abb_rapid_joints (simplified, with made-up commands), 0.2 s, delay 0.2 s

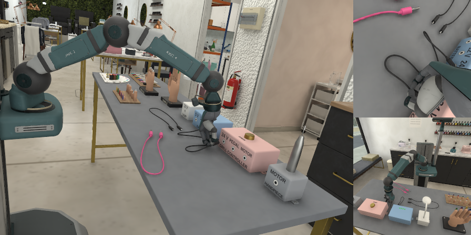R joints 30 49 66 55 -112, 608 -364 21, 3 -66 -75, 21 74 -64, 0, tips 18 38 106, 19 53 108, 6 45 63. Torso joints 492. Base. Camera 24 -990 396, 52 79 -32, 85 -50 14
MoveAbsJ [30.4,49.2,65.8,55.3,-112.0], v10, fine, tool0;
g_MoveTo 0.0;
Set_thumb [17.6,37.6,105.6];
Set_index [18.9,53.5,107.9];
Set_middle [6.4,45.4,62.8];
Set_torso [491.6];
Set_base [0.0,0.0,0.0];

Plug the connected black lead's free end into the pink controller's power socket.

MoveAbsJ [30.0,51.7,61.1,57.9,-112.1], v100, fine, tool0;
g_MoveTo 0.4;
Set_thumb [18.6,40.6,104.5];
Set_index [19.6,48.5,105.0];
Set_base [-0.1,0.0,0.0];
